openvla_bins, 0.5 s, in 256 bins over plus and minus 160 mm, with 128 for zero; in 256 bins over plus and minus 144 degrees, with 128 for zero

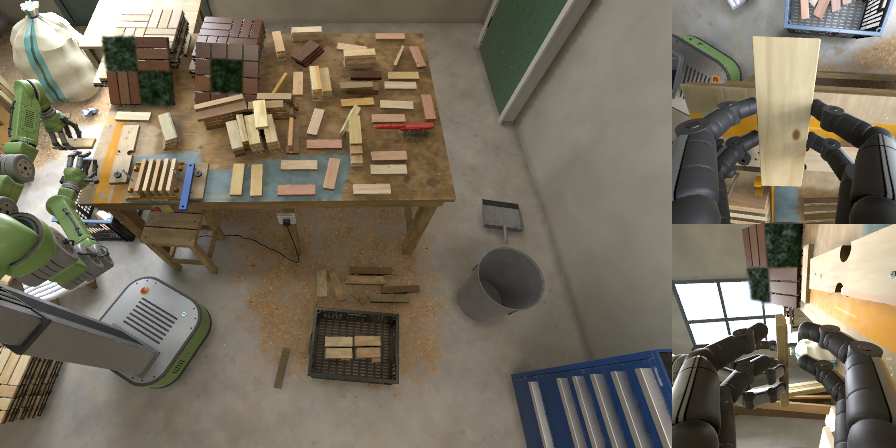R -1018 -269 1472, -2 -82 58, -1 58 82, 28, tips 19 -22 147, 18 22 146, -18 22 146, -18 -22 147. L -1104 -341 1507, -1 53 85, -3 -85 53, 43, tips 18 29 145, 18 -30 146, -18 -30 146, -18 29 145. Base. Camera 2091, 2 -45 -89

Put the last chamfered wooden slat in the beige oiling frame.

115 117 134 129 128 128 56 128 128 128 128 128 128 128 128 128 128 128 128 128 128 128 128 128 128 57 128 128 128 128 129 127 128 128 128 128 128 128 128 128 128
